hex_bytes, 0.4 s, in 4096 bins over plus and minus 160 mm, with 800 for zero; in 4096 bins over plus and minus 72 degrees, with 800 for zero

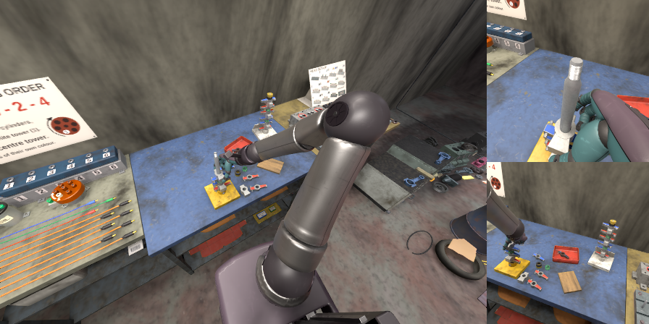R -106 615 479, -42 87 -26, -53 0 85, 49, tips 15 3 125, 15 90 126, 6 43 74, -10 41 66, -22 40 59. Base. Head -19 48. Camera 1637, 0 75 66, 100 0 0

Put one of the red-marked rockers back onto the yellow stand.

78B8087168008008007D980080080080080080080080080080080080080D7F080E800800800800800
